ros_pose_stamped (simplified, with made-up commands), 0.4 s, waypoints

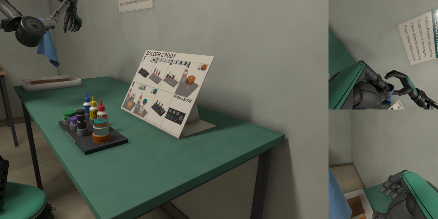R 479 -292 363, 15 50 -85, 97 7 21, 40, tips 14 19 124, 21 74 125, 4 75 125, -13 75 122, -28 77 109. L 469 -117 404, -38 -91 18, -87 42 27, 0, tips 15 -43 124, 23 -51 126, 6 -48 126, -13 -47 122, -27 -49 109. Base. Camera -794 -1180 334, 93 22 -30, 24 -97 0
right_pose: {position: {x: 0.4787, y: -0.2920, z: 0.3625}, orientation: {x: -0.637, y: -0.722, z: -0.248, w: 0.113}}
right_gripper: {position: 0.0398}
right_thumb: {thumb_x: 0.0145, thumb_y: 0.0195, thumb_z: 0.1245}
right_index: {index_x: 0.0208, index_y: 0.0740, index_z: 0.1252}
right_middle: {middle_x: 0.0039, middle_y: 0.0746, middle_z: 0.1253}
right_ring: {ring_x: -0.0127, ring_y: 0.0748, ring_z: 0.1219}
right_little: {little_x: -0.0276, little_y: 0.0766, little_z: 0.1091}
left_pose: {position: {x: 0.4692, y: -0.1172, z: 0.4040}, orientation: {x: 0.426, y: -0.479, z: 0.331, w: 0.693}}
left_gripper: {position: 0.0000}
left_thumb: {thumb_x: 0.0145, thumb_y: -0.0429, thumb_z: 0.1243}
left_index: {index_x: 0.0225, index_y: -0.0506, index_z: 0.1258}
left_middle: {middle_x: 0.0057, middle_y: -0.0479, middle_z: 0.1255}
left_ring: {ring_x: -0.0127, ring_y: -0.0468, ring_z: 0.1219}
left_little: {little_x: -0.0270, little_y: -0.0488, little_z: 0.1087}
base: {forward: 0.0000, left: 0.0000, turn_left: 0.000}

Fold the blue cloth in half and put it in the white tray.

right_pose: {position: {x: 0.4799, y: -0.2940, z: 0.3435}, orientation: {x: -0.625, y: -0.710, z: -0.275, w: 0.172}}
right_gripper: {position: 0.0400}
right_thumb: {thumb_x: 0.0147, thumb_y: 0.0200, thumb_z: 0.1245}
right_middle: {middle_x: 0.0039, middle_y: 0.0747, middle_z: 0.1253}
right_ring: {ring_x: -0.0126, ring_y: 0.0748, ring_z: 0.1218}
right_little: {little_x: -0.0276, little_y: 0.0768, little_z: 0.1091}
left_pose: {position: {x: 0.4790, y: -0.0926, z: 0.4061}, orientation: {x: 0.437, y: -0.582, z: 0.318, w: 0.608}}
left_thumb: {thumb_x: 0.0196, thumb_y: -0.0779, thumb_z: 0.1050}
left_index: {index_x: 0.0181, index_y: -0.0295, index_z: 0.1157}
left_middle: {middle_x: 0.0049, middle_y: -0.0371, middle_z: 0.1197}
left_ring: {ring_x: -0.0127, ring_y: -0.0472, ring_z: 0.1215}
left_little: {little_x: -0.0271, little_y: -0.0492, little_z: 0.1092}
base: {forward: 0.0000, left: 0.0000, turn_left: 0.001}
